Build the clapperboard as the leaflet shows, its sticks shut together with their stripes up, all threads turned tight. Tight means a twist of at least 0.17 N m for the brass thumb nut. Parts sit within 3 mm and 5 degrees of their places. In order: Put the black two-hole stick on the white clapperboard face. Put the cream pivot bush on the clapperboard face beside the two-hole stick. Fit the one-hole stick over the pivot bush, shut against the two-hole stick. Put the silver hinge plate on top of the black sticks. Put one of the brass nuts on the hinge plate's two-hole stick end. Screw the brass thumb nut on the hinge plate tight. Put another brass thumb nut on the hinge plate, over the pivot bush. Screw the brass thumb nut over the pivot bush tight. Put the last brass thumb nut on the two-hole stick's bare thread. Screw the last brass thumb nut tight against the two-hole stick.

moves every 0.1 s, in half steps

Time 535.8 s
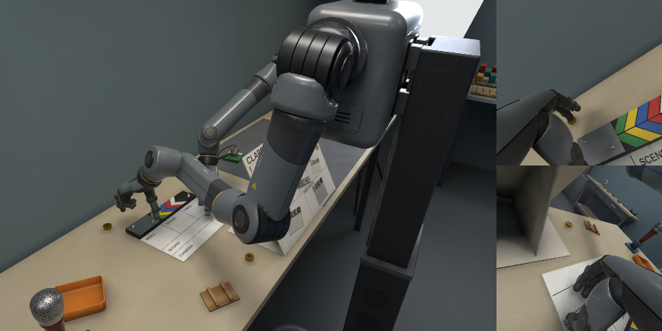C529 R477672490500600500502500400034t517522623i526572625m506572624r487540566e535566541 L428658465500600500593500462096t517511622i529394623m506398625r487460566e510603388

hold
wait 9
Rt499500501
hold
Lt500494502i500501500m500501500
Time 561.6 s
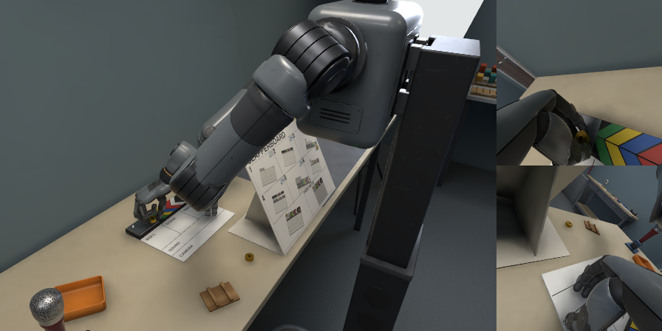C529 R477672490500600501502501400034t517521624i526571624m506572625r487540566e534566541 L434667470499600499592501538017t517473623i525439625m506439624r487460561e480590396

L501502502499520498500t501486496i499510497m500507497
L501502502499538498500r500499497e481484467
L500502500502558499500i499511497
L500502500502576499500r500499498
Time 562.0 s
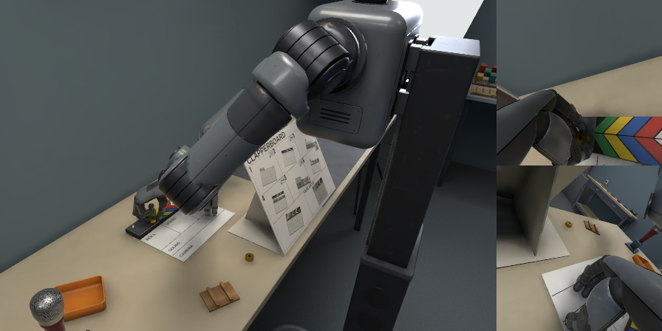C529 R477672490500600501502501400034t517522624i526571624m506572625r487540566e534566541 L434667470499600500600501506016t517472623i525440625m506439624r487459558e477587390

L500504500501592497500e467454436
L502504499499602498500
L502504499501606497500r500499499
L501504497501606497500e457434473
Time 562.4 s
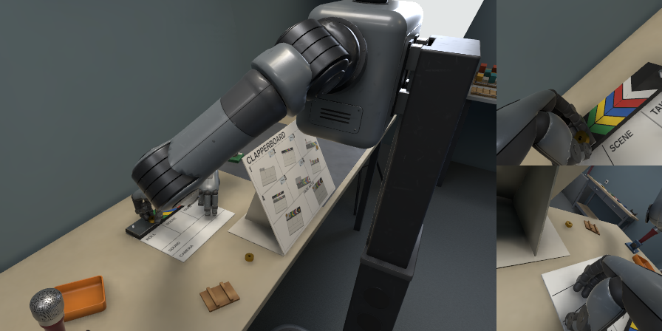C529 R477672490500600501502501400034t517522624i526571624m506572625r487540566e534566541 L435667470499600499577500436016t517472623i525440625m506440624r487458557e470577378

L502504496501606497500
L501506497501606497500
L501506497501604497500
L500504496501604497500e448420597
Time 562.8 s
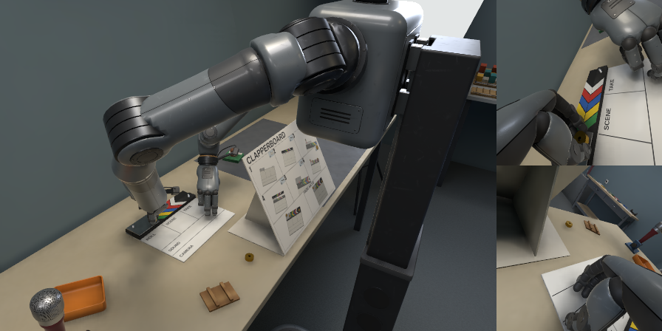C529 R477672490500600501502501400034t517521624i526571624m506572624r487540566e535566541 L435667470499600500509501400016t516473623i525441625m506440624r486457557e458560384

L497504495499606498500
L495502496497606499500
L494500499499606498500e514528590
L494500499499594498500e528556570
